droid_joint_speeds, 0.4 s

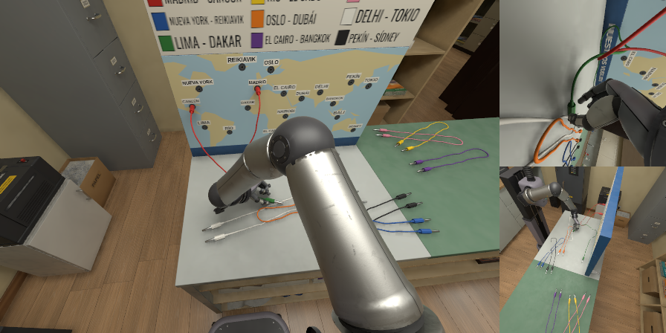R joints 117 -9 29 97 -92 -76 94, 480 -103 21, -20 -69 -70, 96 -28 0, 14, tips 12 21 104, 13 58 105, 6 36 62, -8 34 55. Torso joints 769. Base. Head -6 49. Camera 129 -8 589, 66 -7 -75, -10 -99 0

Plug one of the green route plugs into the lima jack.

[-0.06, 0.01, 0.01, -0.03, -0.04, -0.03, 0.01, 0.95, -0.002, -0.003, 0.002, -0.001, -0.001, 0.002, -0.001, 0.003, 0.000, 0.000, -0.003, 0.000, 0.002, 0.000, 0.000, 0.000, 0.00, 0.00]
